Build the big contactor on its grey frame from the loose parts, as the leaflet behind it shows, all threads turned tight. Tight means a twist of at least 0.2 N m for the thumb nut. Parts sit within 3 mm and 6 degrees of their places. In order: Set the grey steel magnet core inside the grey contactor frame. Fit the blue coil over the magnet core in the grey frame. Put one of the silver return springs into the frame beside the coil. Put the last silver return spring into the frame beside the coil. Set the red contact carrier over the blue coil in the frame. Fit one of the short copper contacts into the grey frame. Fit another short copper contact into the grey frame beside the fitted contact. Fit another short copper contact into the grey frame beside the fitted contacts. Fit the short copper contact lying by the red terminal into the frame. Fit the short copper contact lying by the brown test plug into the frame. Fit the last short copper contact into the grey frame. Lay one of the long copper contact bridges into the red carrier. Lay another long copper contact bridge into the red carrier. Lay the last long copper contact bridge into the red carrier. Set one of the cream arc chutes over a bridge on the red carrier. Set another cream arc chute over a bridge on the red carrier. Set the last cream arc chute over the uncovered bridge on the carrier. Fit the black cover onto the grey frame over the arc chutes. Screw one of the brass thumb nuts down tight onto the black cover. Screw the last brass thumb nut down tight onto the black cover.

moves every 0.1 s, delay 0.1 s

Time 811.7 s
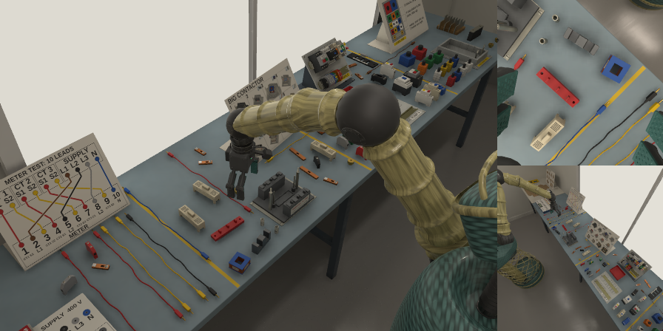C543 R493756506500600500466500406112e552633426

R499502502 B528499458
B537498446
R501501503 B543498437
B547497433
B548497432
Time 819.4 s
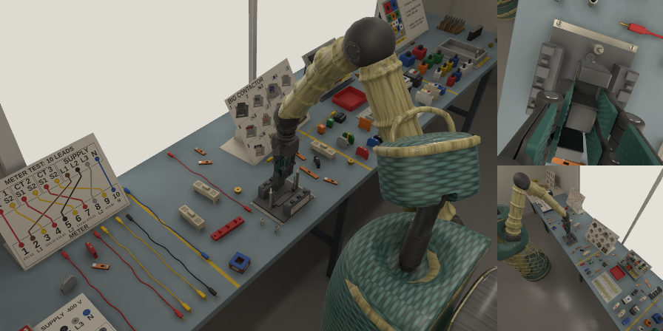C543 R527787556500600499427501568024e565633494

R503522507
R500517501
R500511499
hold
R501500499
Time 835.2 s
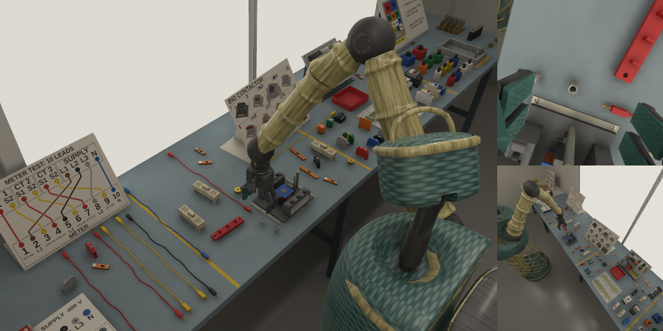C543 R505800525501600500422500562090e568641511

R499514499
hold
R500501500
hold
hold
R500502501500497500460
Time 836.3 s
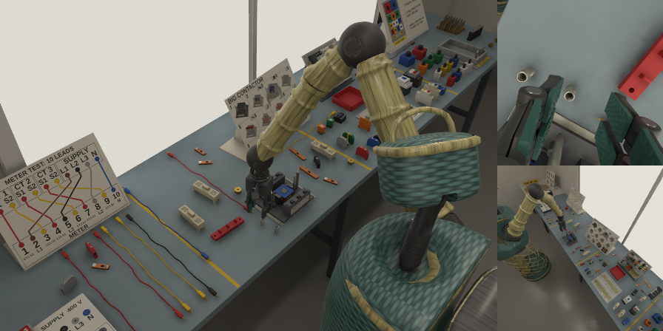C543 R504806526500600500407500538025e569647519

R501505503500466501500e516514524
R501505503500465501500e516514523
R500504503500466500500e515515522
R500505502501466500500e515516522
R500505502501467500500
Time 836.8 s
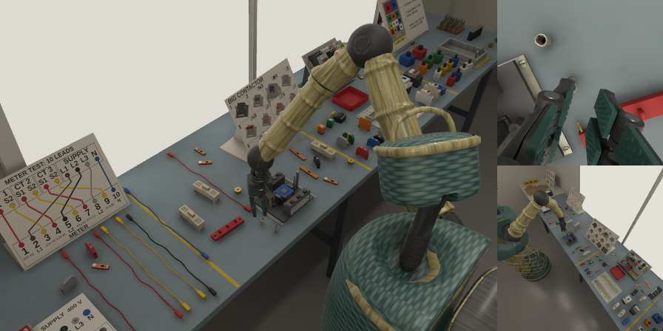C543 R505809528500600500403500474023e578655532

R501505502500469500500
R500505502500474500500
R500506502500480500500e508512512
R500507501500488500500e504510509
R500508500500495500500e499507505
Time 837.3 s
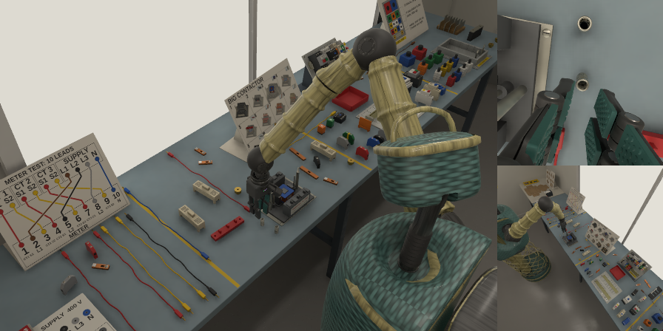C543 R505812529500600500427500432023e582662539

R500511500
R500515500
R500515500
R500511499500500500486
R500505499
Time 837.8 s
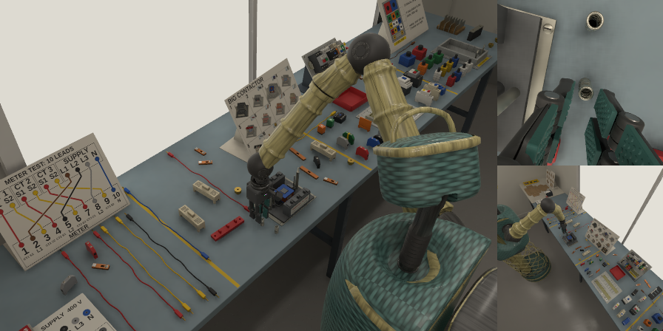C543 R505819530500600500429500430023e577666540

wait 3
R500500500500500500496
R500500500500500500504
hold
hold
R500492500
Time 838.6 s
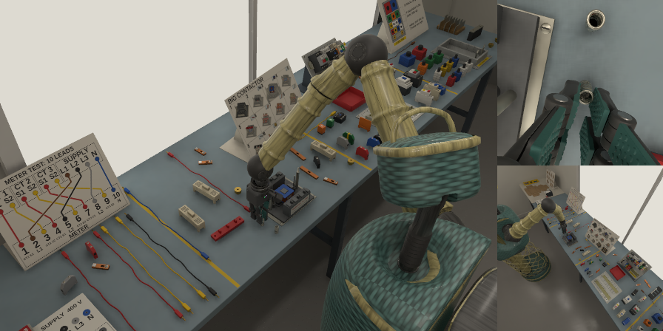C543 R505819530500600500429500430013e577666540

R500482500e513492499
R500471499e521487498
R500464499e524484496
R500462500e525484495
R501465501500502500500e524486495
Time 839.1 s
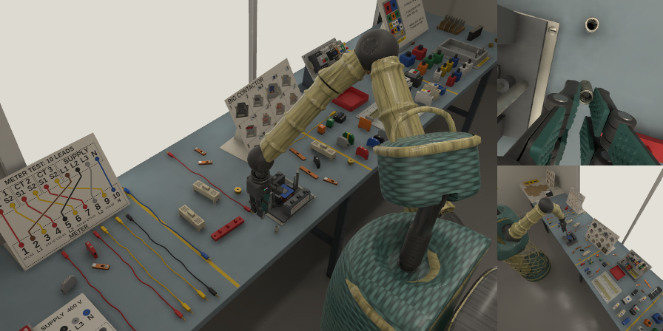C543 R505806530500600500429500430013e588659538

R503469504500506500500
R506471507500511500500
R509473510500518499500
R511476512500525499500e517484488
R514480516500530500500
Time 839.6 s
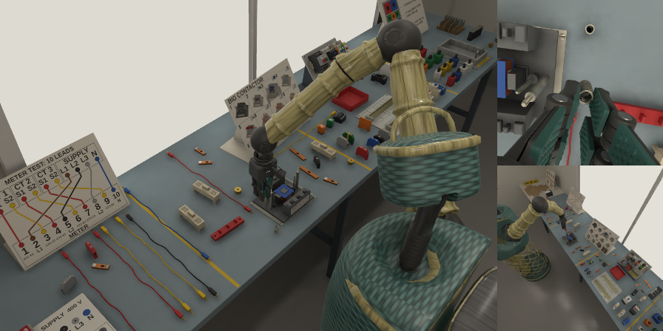C543 R508789533500600500415500447013e599650533

R517484518500533500500
R518487520500535500500e510484485
R518490520500535499500e508486486
R519494521500534499500e505487486
R520496522500534500500e502488486
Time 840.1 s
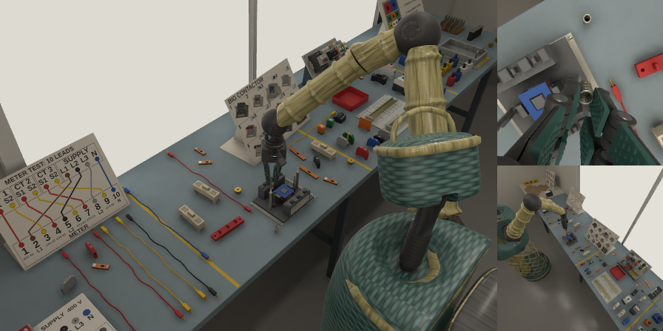C543 R518782544500600500400500509013e605642525

R520497522500534500500e501489487
R520498522500532499500e499491489
R520500523500526499500e500494493
R520500523500520500500e504497496
R521501522501513500500e509500501
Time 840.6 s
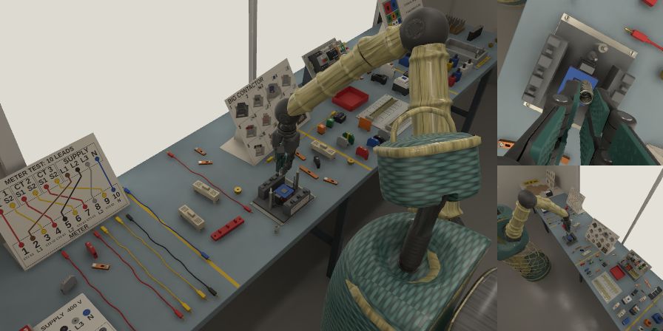C543 R529781557500600499421500561013e607638521

R521503522501507499500
R521509523
R520515523
R515519517500500500500e506513514
R509520509e500512513
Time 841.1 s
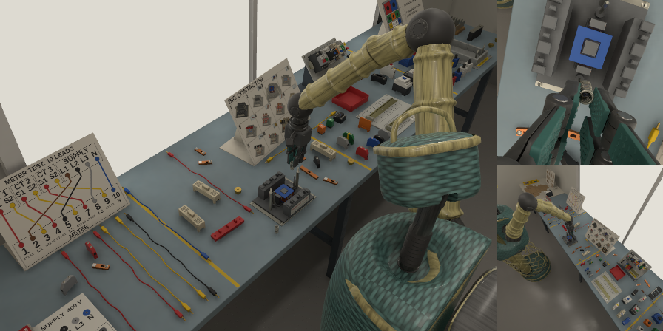C543 R540786569500600500427500569013e612643526

R504517504
R500511500
R500505499
hold
hold
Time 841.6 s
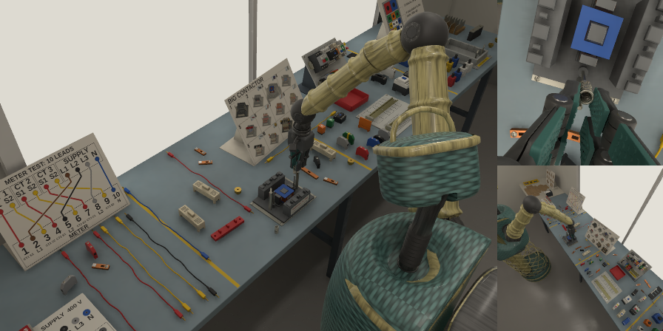C543 R541793571500600500427500569013e610645529

hold
R499506500
R499511500
R499512500
R500509500
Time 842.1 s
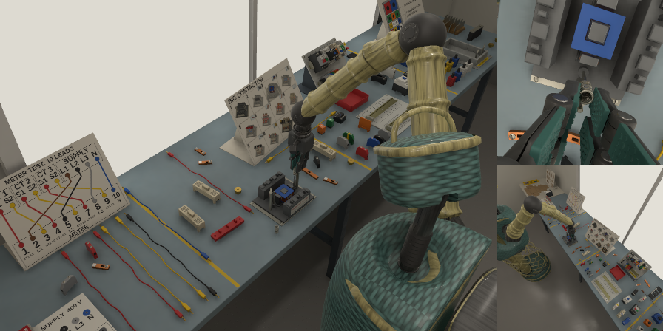C543 R541796571500600500427500569013e607647530

R500510499
R500514499e494508507
R500518500e492510508
R500519500e490510508
R500519499e489509508
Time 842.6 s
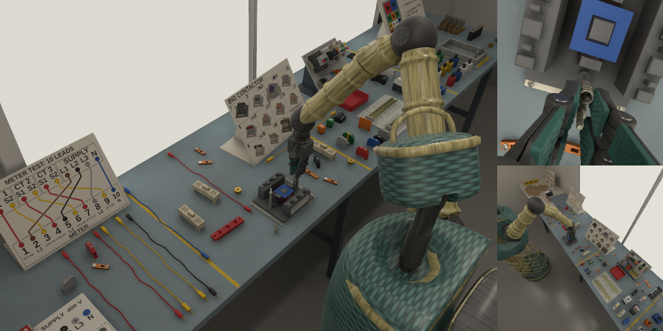C543 R541804571500600500427500569013e603651534

R499518499e489509508
R499515499e491508506
R500511500e494506504
Re497503502
hold
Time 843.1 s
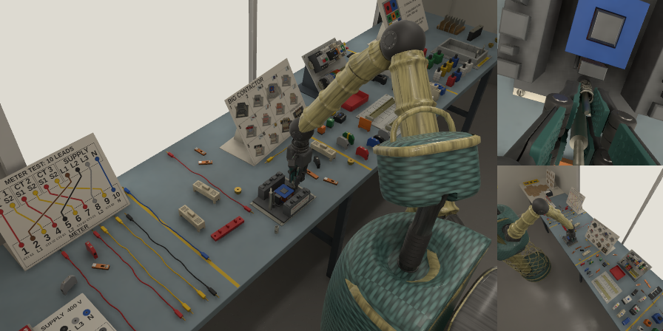C543 R541812571500600500427500569013e599654537

R500501499
hold
R500501499500500500510
R500501499500500500508
hold
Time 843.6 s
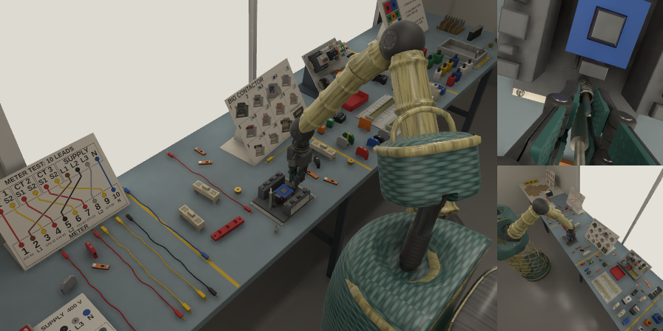C543 R541812571500600500427500569019e599655537

hold
hold
hold
R500492500
R500483500
R500471499e516487489
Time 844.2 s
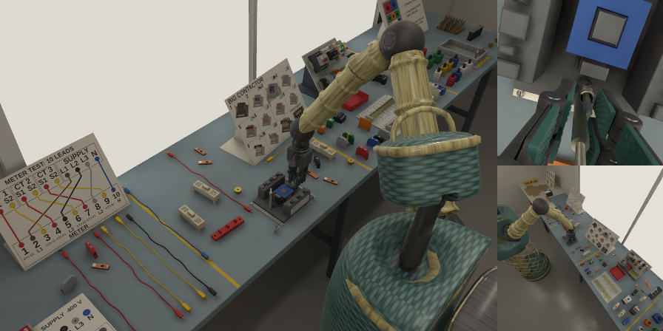C543 R541810571500600500427500569021e601653535

R499463499e521484486
R500463500e520484486
R499466499e517485487
R497472493500498499500e512487487
R494477485500495499540
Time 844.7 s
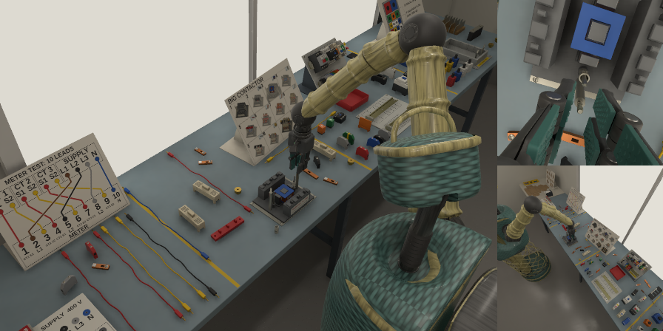C543 R541792570499600500427499568021e610644528

R490484476500489500540
R487489469500483500540
R486494466500476500540e505497497
R485497465500470500529e507502503
R486499466499467500500e506504505
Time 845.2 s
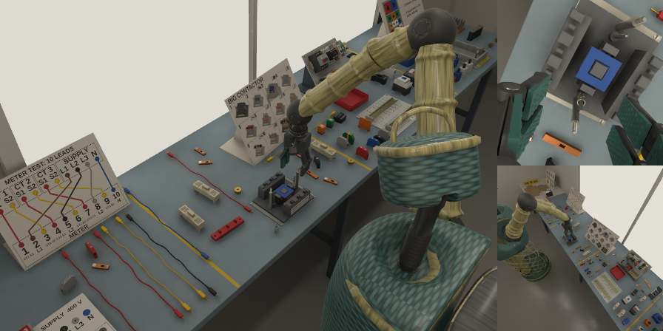C543 R535785555500600501409500542083e613641524

R486500466499467500500e505505506
R486501465500467500500e503507508
R486502465500466500500
R485504466499466500500
R485507466499466501500e494510511
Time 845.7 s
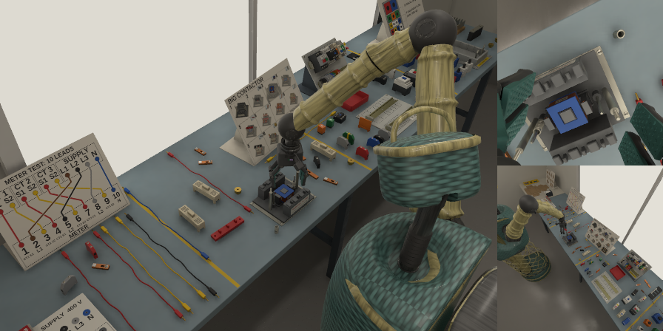C543 R528786537500600501402501479090e612643527

R486511467500467501500e491512512
R488514469500468500500
R489520472499472500500
R491524477499478500500
R494525485500486501500e478512508
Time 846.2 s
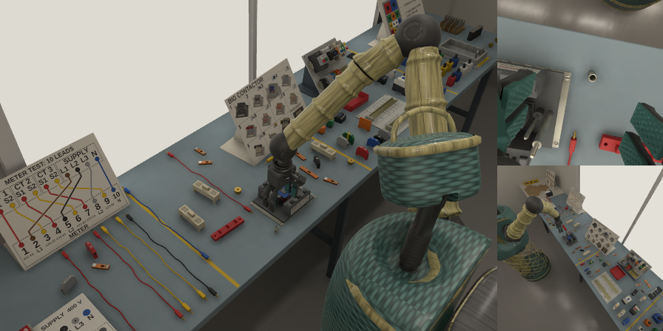C543 R521794520500600500430500429090e601649532

R497523492500492501500
R499517496
R500511499
R500505499500500500500
R500501500
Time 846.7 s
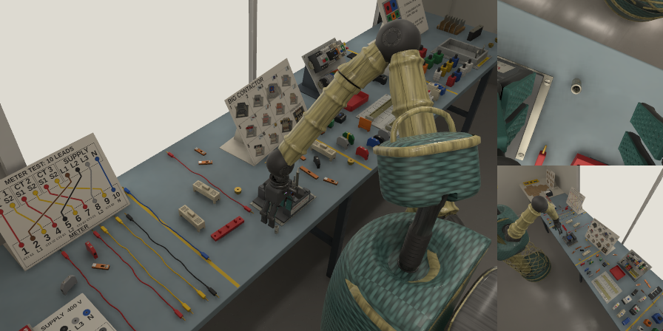C543 R520804517500600500438500421090e594653534

hold
hold
R498505503500500500460
R496512506500500500460
R494519509500500500460
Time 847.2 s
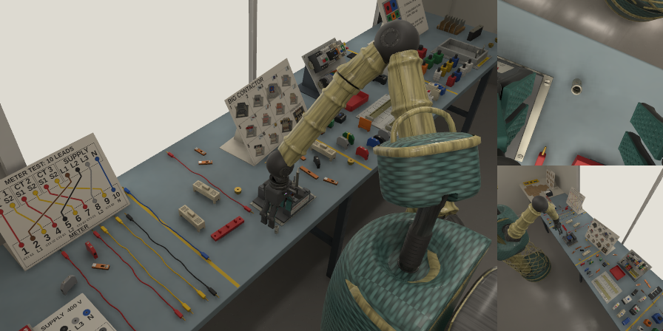C543 R519805518500600500439500421081e592654535

R493524509500500500460e482515509
R495524505500500500475e482515508
R499521501e482511504
R500515500e486506501
R500510500e490504500
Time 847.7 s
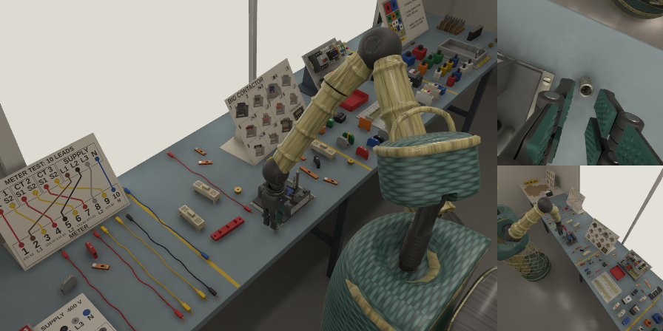C543 R517817521500600500439500421023e583661538

R500506500e495503500
hold
hold
R500499499500500500486
hold
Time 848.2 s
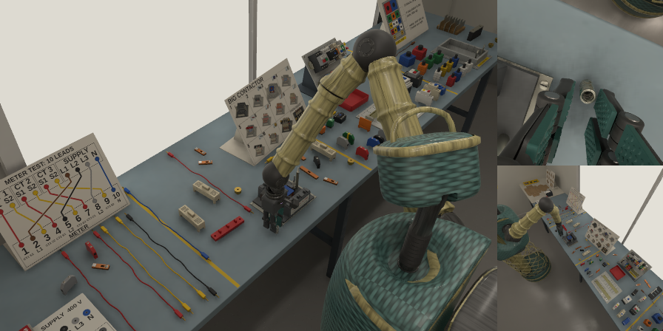C543 R517819521500600500439500421023e582661538

hold
hold
hold
R500500500500500500495
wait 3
R500491499
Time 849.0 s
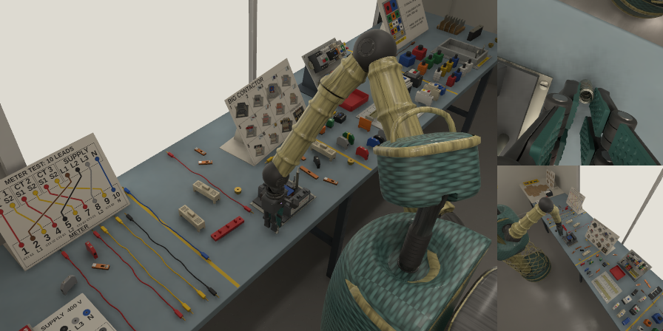C543 R517819521500600500439500421013e582662538

R500482499
R500472499e522488497
R500466500e528487497
R500468500e526488496
R500473500e522492497
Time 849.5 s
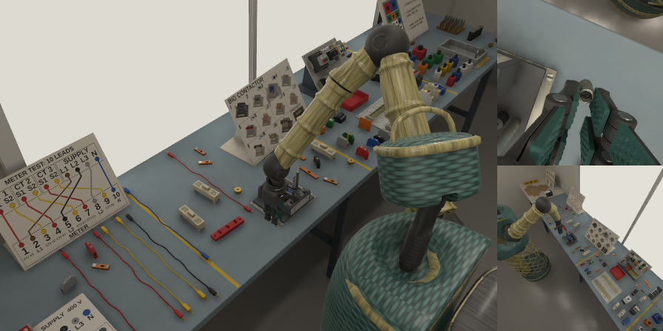C543 R517806521500600500438500421013e594655536

R499478501500497500500e518495498
R499482501500492500500e516498501
R500484501500485500500e518503505
R500485502500478499500e520508509
R499485503500471500500e522511512
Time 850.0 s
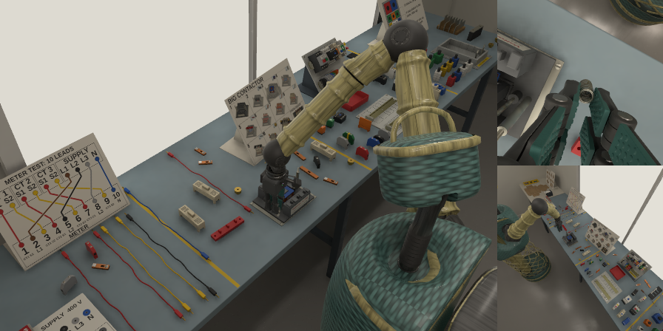C543 R517795521500600500453500412013e604655538

R499485504500466500500e522513512
R500485505501465500500e522513512
R500485506501465500500e521514512
R499486507500464500500e519514511
R499487509500464500500e517515510
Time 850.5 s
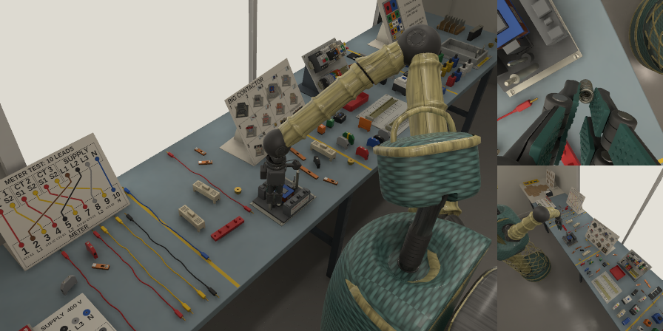C543 R517787524500600500515500401013e616662544

R499488511500465500500e516515510
R499490512500467500500e514514510
R499493513501473500500e511513508
R499495514501480500500
R499496516500488500500
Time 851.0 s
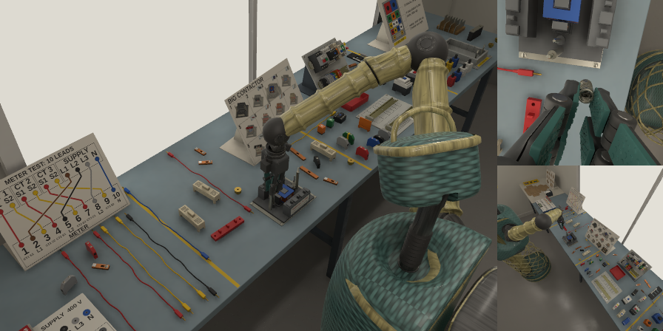C543 R516782531500600500567500426013e623670549

R499498519500495500500
R498506522
R498514524
R499521518
R500523509e494511507
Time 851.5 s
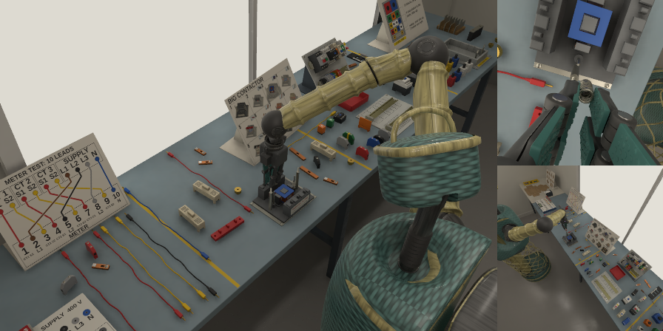C543 R516785542500600500573500431013e623674552

R500518502e494509506
R499512500e496505503
hold
R500502499
hold
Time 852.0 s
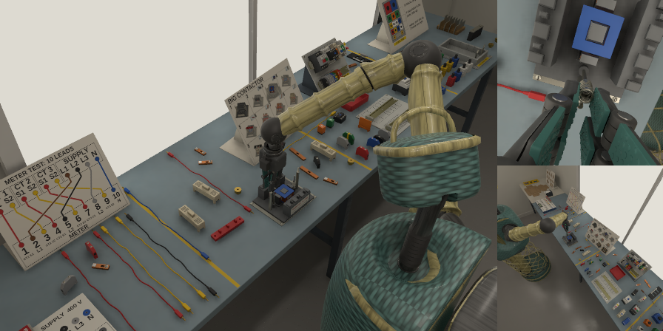C543 R515792543500600500573500431013e621677553

hold
R500506499
R499512499
R499512499
R500509499
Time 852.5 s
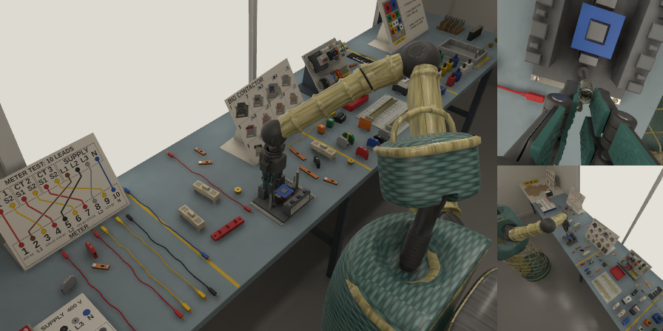C543 R515796543500600500573500431013e619678554

R500511499
R500514499e494507504
R500518500e493509505
R500519500e492508504
R500520500e491508504
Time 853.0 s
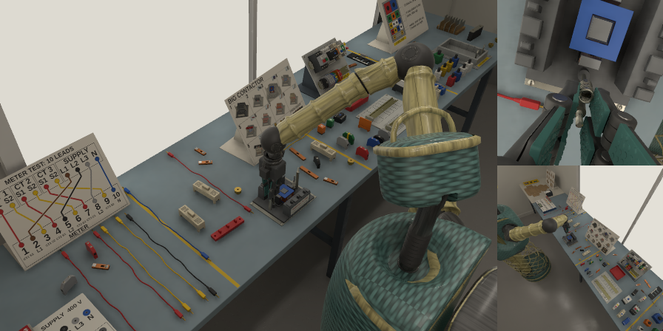C543 R515804543500600500573500431013e616681556

R500519499e491508504
R499515499e493506503
R500511500e495505502
R500505500e498503501
hold
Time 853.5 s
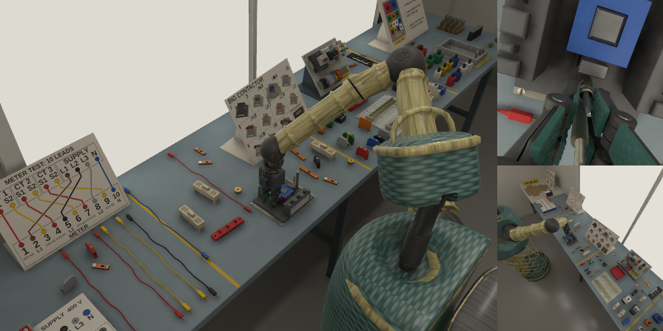C543 R515812543500600500573500431013e612684557

hold
R500502500500500500510
R500502500500500500507
hold
hold
